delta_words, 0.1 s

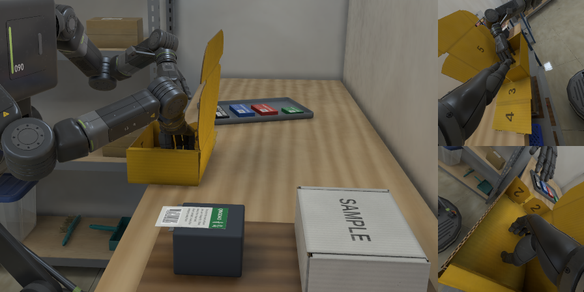R -114 465 1242, 1 100 1, 10 -1 99, 54, tips 16 14 123, 21 82 125, 4 84 125, -13 86 121, -27 88 109. L -151 396 1513, 3 98 -18, -24 18 95, 29, tips 56 -104 74, 27 -144 97, 4 -153 102, -18 -145 97, -40 -124 84. Base. Camera 1302, 0 32 95, 100 -1 0

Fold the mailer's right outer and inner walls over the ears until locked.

R left 3 down 11 near 1 tipaway 0 open 6t499495501i500502500m500501500r500500500 L left 13 down 12 away 44 tipnear 10 cw 4 tipright 3 open 1t499500500m500500500r500500500l500500500 B500500500
